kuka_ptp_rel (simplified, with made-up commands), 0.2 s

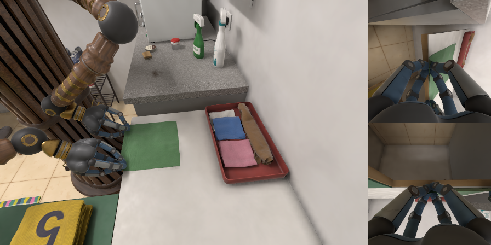R joints 91 75 -142 142 -3 -45 18, 461 -232 833, 63 31 -71, 14 85 51, 0, tips 0 -8 180, 13 -1 182, -1 11 181, -13 4 182. L joints -28 86 -134 118 63 -107 47, 378 -60 832, 72 34 -61, 9 82 56, 2, tips 0 10 177, 11 -2 177, 1 -12 177, -11 1 178. Torso joints 344. Base. Camera 834 -444 1419, -26 62 -74, 94 33 -5

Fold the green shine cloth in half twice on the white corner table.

R: PTP_REL {A1 -0.64, A2 0.47, A3 0.88, A4 0.68, A5 1.15, A6 -0.90, A7 0.27}
L: PTP_REL {A1 1.21, A2 1.50, A3 0.33, A4 1.75, A5 -0.02, A6 1.51, A7 -0.05}
L: GRIP(0.0)
SET_torso({t1 -1.5})
